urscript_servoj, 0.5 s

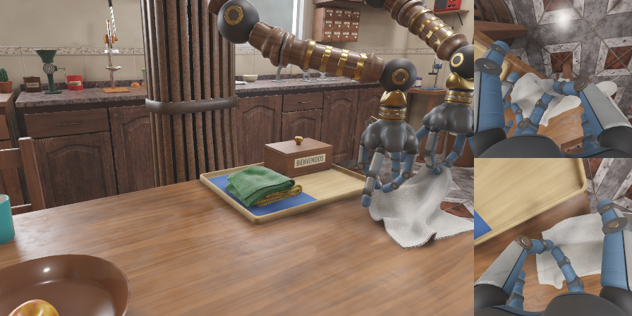R joints -16 33 -23 47 12 -77 24, 683 56 56, 1 0 -100, 99 15 1, 1, tips 0 -12 175, 116 0 177, 0 9 174, -115 0 177. L joints 27 59 -104 48 82 -59 -82, 758 210 88, -4 -12 -99, 30 95 -13, 4, tips 0 13 176, 116 0 177, -1 -11 174, -116 0 177. Torso joints 608. Base. Camera 1039 -749 389, -72 62 -30, 65 76 0
servoj([-0.2775, 0.5694, -0.3993, 0.8167, 0.2066, -1.3429, 0.4202]) # right
rq_move(254) # right
set_thumb([0.000, -0.012, 0.175]) # right
set_index([0.116, 0.000, 0.177]) # right
set_middle([0.000, 0.009, 0.174]) # right
set_ring([-0.115, 0.000, 0.177]) # right
servoj([0.4749, 1.0330, -1.8162, 0.8385, 1.4284, -1.0235, -1.4398]) # left
rq_move(250) # left
set_thumb([0.000, 0.013, 0.176]) # left
set_index([0.116, 0.000, 0.177]) # left
set_middle([-0.001, -0.011, 0.174]) # left
set_ring([-0.116, 0.000, 0.177]) # left
set_torso([0.608])
set_base([0.000, 0.000, 0.0000])

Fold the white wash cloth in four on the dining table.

servoj([-0.2516, 0.5383, -0.4026, 0.9097, 0.1978, -1.4016, 0.4012]) # right
rq_move(255) # right
set_thumb([0.000, -0.006, 0.172]) # right
set_index([0.117, 0.000, 0.177]) # right
set_middle([0.000, 0.001, 0.169]) # right
set_ring([-0.116, 0.000, 0.177]) # right
servoj([0.5092, 1.0502, -1.8311, 0.9212, 1.3963, -1.0356, -1.3295]) # left
rq_move(255) # left
set_thumb([0.000, 0.008, 0.172]) # left
set_index([0.116, 0.000, 0.176]) # left
set_middle([0.000, -0.002, 0.169]) # left
set_ring([-0.116, 0.000, 0.176]) # left
set_base([0.000, 0.000, 0.0003])
